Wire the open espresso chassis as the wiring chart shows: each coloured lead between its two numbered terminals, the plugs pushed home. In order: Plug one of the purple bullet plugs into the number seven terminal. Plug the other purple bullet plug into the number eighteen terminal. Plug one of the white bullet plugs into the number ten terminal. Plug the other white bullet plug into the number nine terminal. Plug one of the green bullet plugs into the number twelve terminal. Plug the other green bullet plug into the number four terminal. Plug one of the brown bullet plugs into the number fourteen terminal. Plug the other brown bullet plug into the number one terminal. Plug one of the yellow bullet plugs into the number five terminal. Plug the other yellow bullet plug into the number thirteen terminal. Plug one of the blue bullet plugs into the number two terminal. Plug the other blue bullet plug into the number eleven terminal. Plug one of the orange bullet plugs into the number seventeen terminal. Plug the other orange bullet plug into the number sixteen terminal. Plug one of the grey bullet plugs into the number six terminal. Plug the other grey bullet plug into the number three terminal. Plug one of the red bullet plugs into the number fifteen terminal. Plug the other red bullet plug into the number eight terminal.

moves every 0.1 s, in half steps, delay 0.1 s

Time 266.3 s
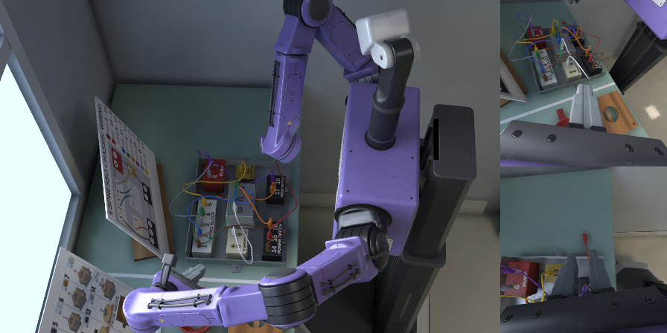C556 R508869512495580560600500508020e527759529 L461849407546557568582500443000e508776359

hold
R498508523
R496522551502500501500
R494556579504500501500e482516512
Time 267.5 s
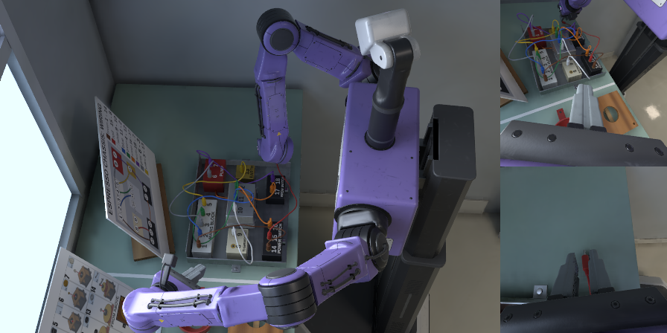C556 R506900533496577564600500507020e510777527 L461849407546557568583500444000e508777359

R500518500500500500481
R500506500
hold
hold
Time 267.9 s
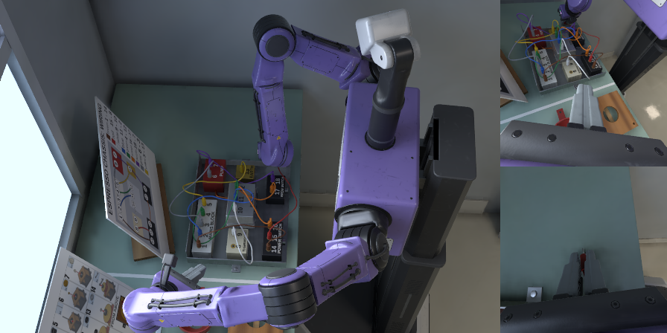C556 R506903533496577564600500507010e507781526 L461849407546557568582500443000e508777359

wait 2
R500488500
R501470498e517470500
R499434494
R498402486
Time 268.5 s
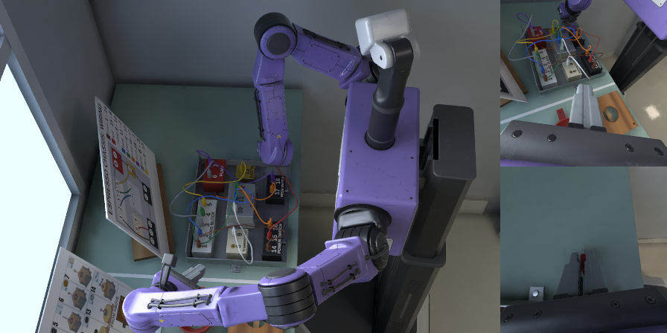C556 R506900533496577563600500507010e508780526 L461849407546557568582500443000e508777359

R491372471497500500500
R487354456493500500500
R479348436484500498500
R473352417472500498500
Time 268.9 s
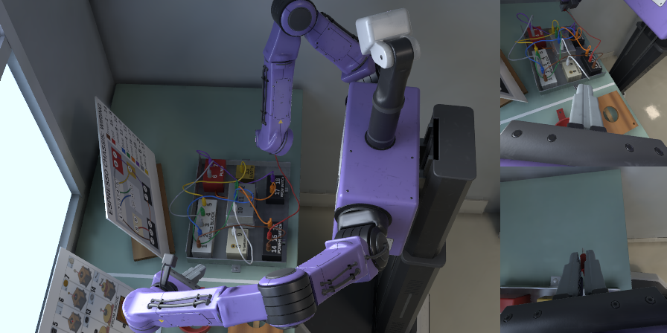C556 R504881529495579562600501507010e519766531 L461849407546557568582500443000e508776359

R466362395459500496500
R459376378449498496500
R455398366441488493500e537500565
R453420362438476491500
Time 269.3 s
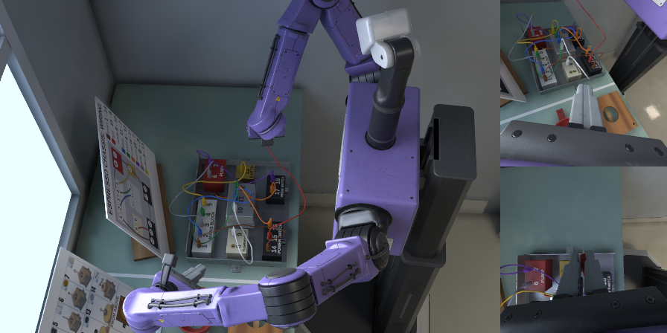C556 R499861513496590544600500507010e533757542 L461849407546557568582500443000e508776359

R455442366440462487500
R458462375445450488500
R460478386449440486500
R463490396453436484500
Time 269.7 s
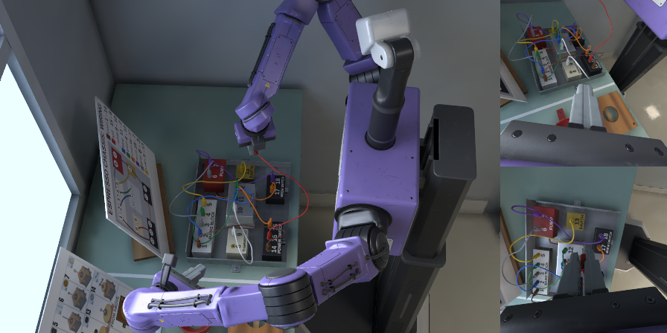C556 R492852493497599515596499527010e533760549 L461849407546557568582500443000e508776359

R463500400457432482500
R465508404462432478500
R464516406466430476500
R462524407468430475500
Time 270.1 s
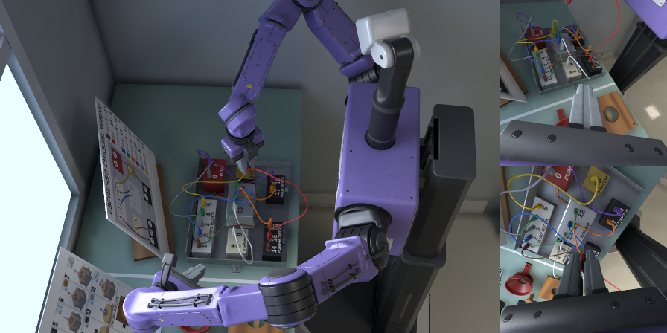C556 R487851477506600494581499559010e524768551 L461849408546557568582500443000e508776359

R464532409471430472500
R464540409474428472500
R464550409477428469500
R464564406482428470500
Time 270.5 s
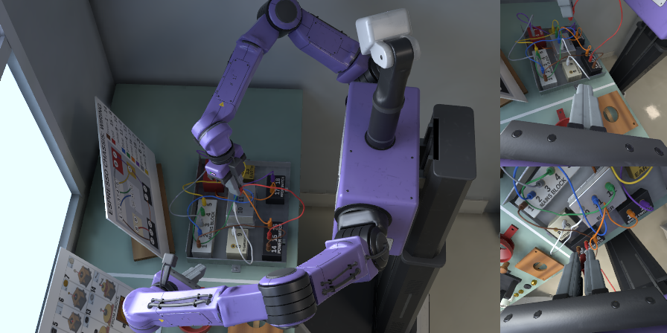C556 R481856464526596486553499585010e511780543 L461849407546557568582500443000e508776359

R466586403487436474500
R469608405492448480500
R479624422494466488500
R489628446496480495500
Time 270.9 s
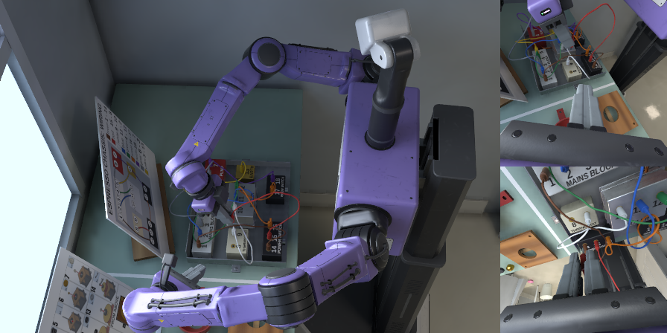C556 R476866451542590490525499597010e501795522 L461849407546557568582500443000e508776359

R498608472
R501582491
R503550502
R504526508
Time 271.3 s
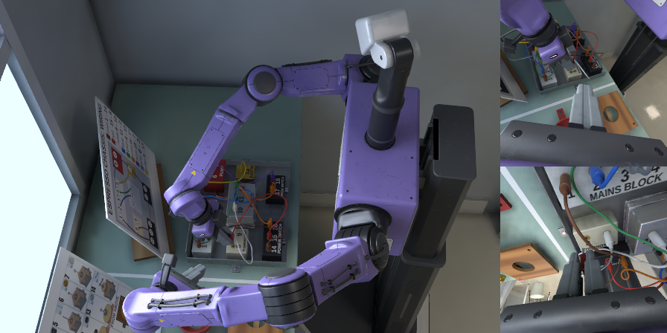C556 R475885444545589493516500599010e499808512 L461849407546557568582500443000e508776359

R505512511
R505506511
hold
hold
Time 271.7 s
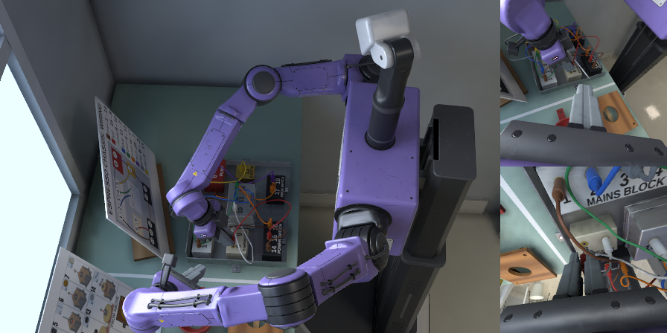C556 R476887446545589492516500599010e498809513 L461849407546557568582500443000e508776359

R500500503
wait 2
R500504503501500496500
R500510503500500493500
R502518501
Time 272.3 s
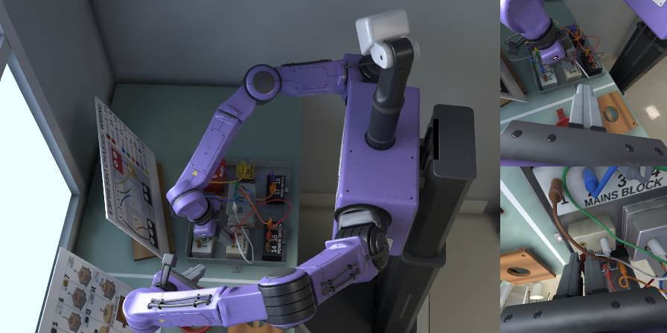C556 R476887446545589493516500599010e498809514 L461849407546557568582500443000e508776359

R500520500499500494500
R501516498
R500510500
hold
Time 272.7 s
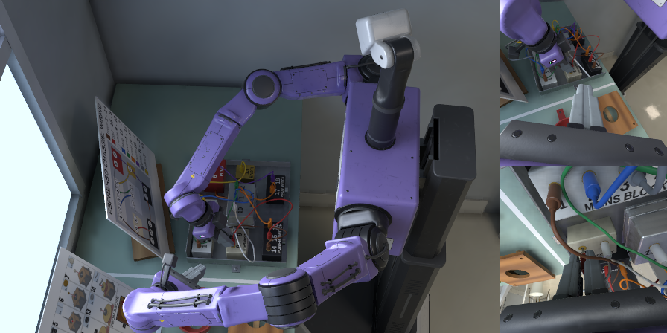C556 R476889446548587492516500599010e498812512 L461849407546557568582500443000e508776359

hold
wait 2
R502512501
R502520501
R502526501
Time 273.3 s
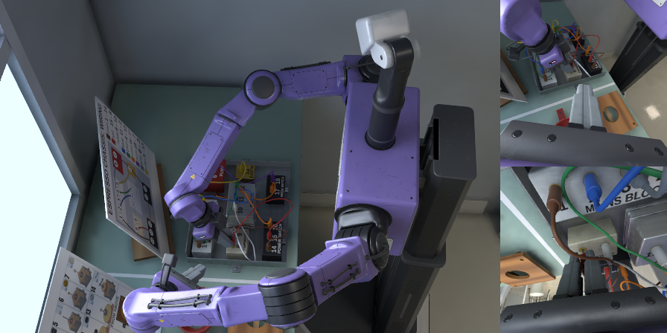C556 R476890446548587492516500599010e498812512 L461849407546557568582500443000e508776359

R502526501
hold
hold
hold
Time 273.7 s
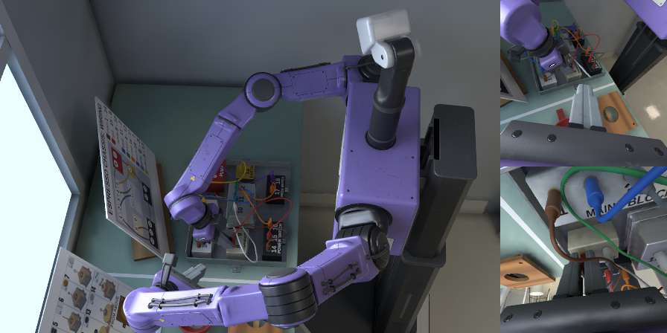C556 R476892446549587492516500599010e498814511 L462849407546557568582500443000e508776359

hold
R502516501
R502518501
R502520501
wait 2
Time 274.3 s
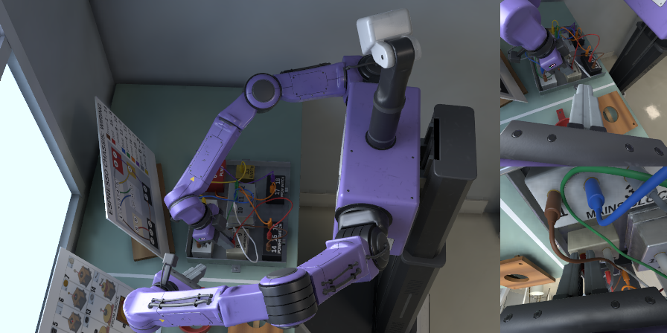C556 R476893446549587492517500599010e498815511 L462849407546557568582500443000e508776359

R502510501502500501500 L497500500500500500540
R502502501502500501510 L497500500500500500540
R502500501500500500509 L497500500500500500540
R499492502 L500500500500500500530
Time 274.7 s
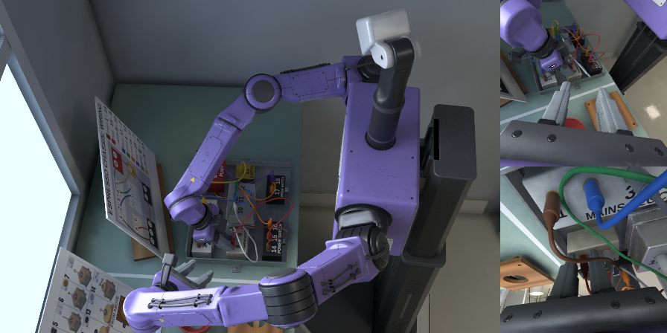C556 R476893447549587492516500599020e498815511 L461849407546557568582500443040e508776359

R493480503
R488470504
R478442504502500501500 L500500500
R469414505500502503500e505448493
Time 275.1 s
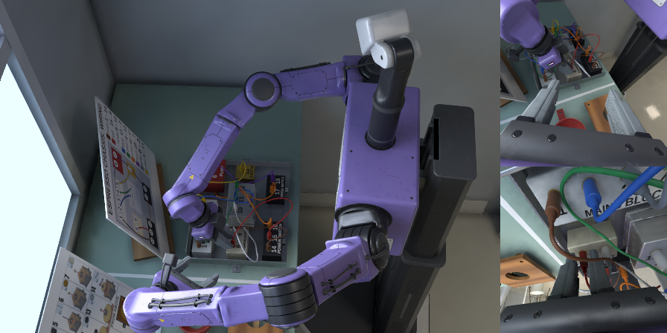C556 R475890447549587492517500599019e498814512 L462849407546557568582500443070e508776359

R467380509503504507500e509426504
R470360508504508512500e516410516
R480356508505512518500e519404525
R488364506505514521540
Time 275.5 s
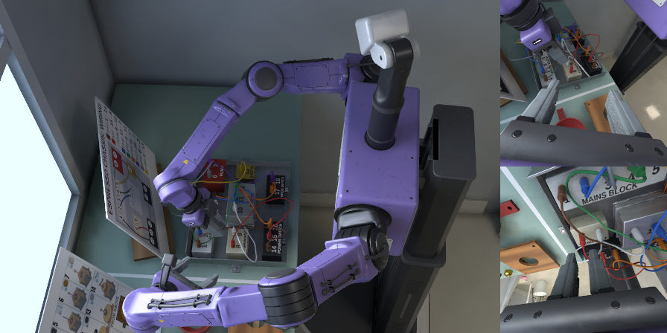C556 R470873448545589491519500598019e499804512 L461849407546557568582500443070e508776359

R497394505505512518540
R499424502504508512540
R499456502503506507512
R500480500500502503500
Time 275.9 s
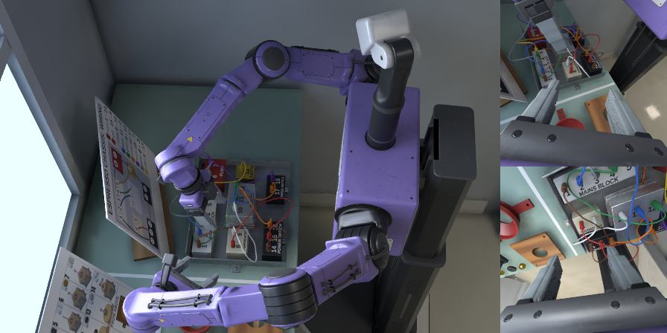C556 R469856449536593491525500597070e502791516 L461849407546557568582500443070e508777359

hold
hold
hold
hold
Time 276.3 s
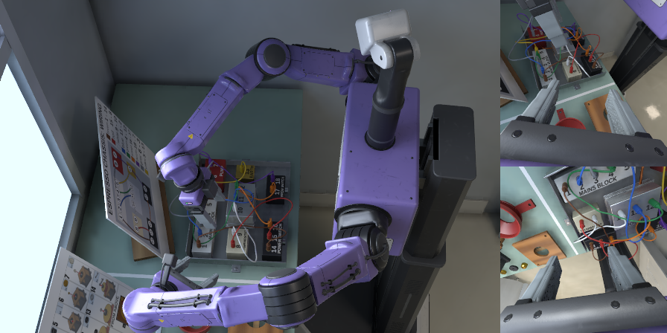C556 R469855449535593491526500597070e503790517 L461849407546557568582500443070e508776359

hold
hold
hold
hold
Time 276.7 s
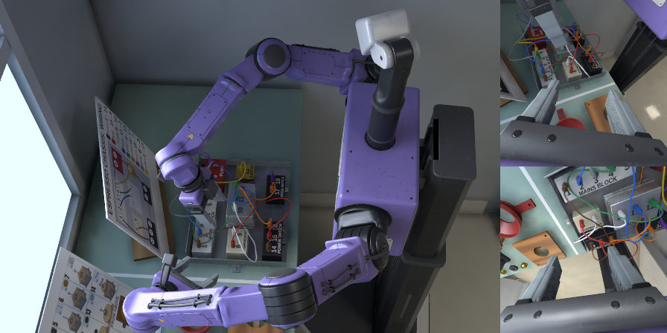C556 R469855449535593491526500597070e503790517 L461849407546557568582500443070e508776359

hold
hold
hold
hold
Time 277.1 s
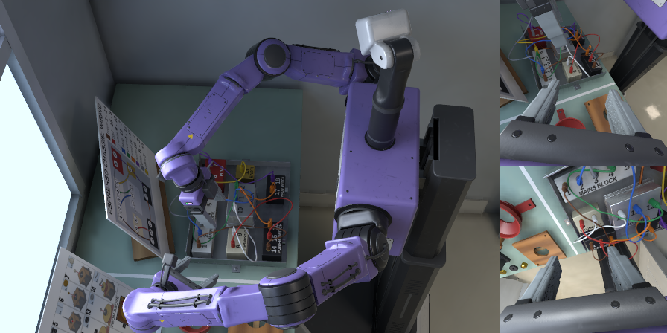C556 R469855449535593491526500597070e503790517 L461849407546557568582500443070e508776359

done
